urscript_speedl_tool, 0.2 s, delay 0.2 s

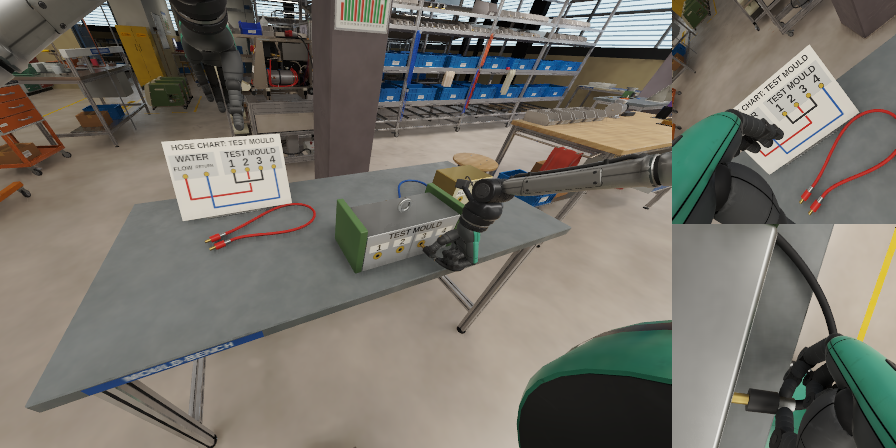R 270 430 404, -70 71 -4, 71 70 -4, 1, tips 15 34 107, 20 56 109, 6 46 62, -10 43 55, -22 42 51. L -175 104 443, 0 100 0, 35 0 -94, 96, tips 15 12 123, 21 -106 124, 4 -106 125, -13 -107 122, -28 -104 102. Base. Camera 1313, 3 62 78, 100 -4 0

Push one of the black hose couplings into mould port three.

speedl(in_tool([0.011, 0.006, -0.002, 0.00, 0.01, 0.02]), a=5) # right
rq_move(255) # right
set_thumb([0.002, 0.018, -0.012]) # right
set_index([0.004, -0.015, -0.012]) # right
set_middle([0.000, 0.000, 0.000]) # right
set_ring([0.000, 0.000, 0.000]) # right
set_little([0.000, 0.000, 0.000]) # right
speedl(in_tool([0.000, 0.000, 0.000, 0.00, 0.00, 0.00]), a=5) # left
rq_move(0) # left
set_thumb([0.000, 0.000, 0.000]) # left
set_index([0.000, 0.000, 0.000]) # left
set_middle([0.000, 0.000, 0.000]) # left
set_ring([0.000, 0.000, 0.000]) # left
set_little([0.000, 0.000, 0.000]) # left
set_base([0.000, 0.000, 0.00])
